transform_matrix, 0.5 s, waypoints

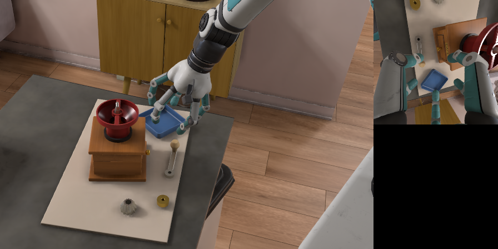R 611 -57 141, 27 23 -93, 89 -42 16, 89, tips 0 -53 147, 49 -16 147, 30 42 146, -31 42 147, -50 -16 147. Camera 68 660 868, 43 -63 -65, -78 -62 7
matrix: 0.358 0.893 0.273 0.611 0.878 -0.421 0.227 -0.057 0.318 0.159 -0.935 0.141; gripper: 0.089; thumb: 0.000 -0.053 0.147; index: 0.049 -0.016 0.147; middle: 0.030 0.042 0.146; ring: -0.031 0.042 0.147; little: -0.050 -0.016 0.147

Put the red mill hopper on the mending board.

matrix: 0.406 0.912 0.067 0.653 0.911 -0.409 0.053 0.007 0.076 0.039 -0.996 0.217; gripper: 0.109; thumb: 0.000 -0.062 0.147; index: 0.060 -0.020 0.147; middle: 0.036 0.051 0.146; ring: -0.037 0.051 0.147; little: -0.060 -0.019 0.147
